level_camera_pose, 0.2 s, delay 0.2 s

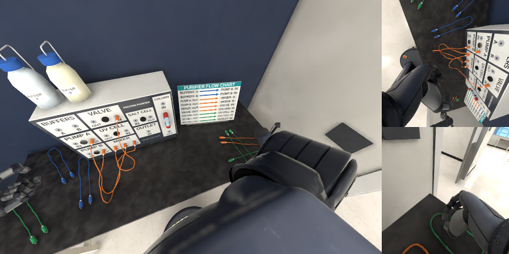R 527 730 372, 35 90 26, 60 0 -80, 0, tips 17 38 107, 19 51 108, 6 44 66, -10 40 59, -21 40 53. L -429 358 121, 59 26 76, 23 -96 15, 21, tips 17 -22 107, 17 -72 108, 6 -43 74, -10 -40 66, -21 -39 59. Base. Head -36 52. Camera 763, 0 78 62, 100 0 0
R632683343535590526560500420000t500500500i500500500m500500500r500500500l500500500 L393589280559526576523404515021t500500500i500500500m500500500r500500500l500500500 B500500500 E500500

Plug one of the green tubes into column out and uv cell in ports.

R631679345535590526560500420000t501510495i502491494m500501497r499502498l500501498 Lt500501500i500499500l499500500
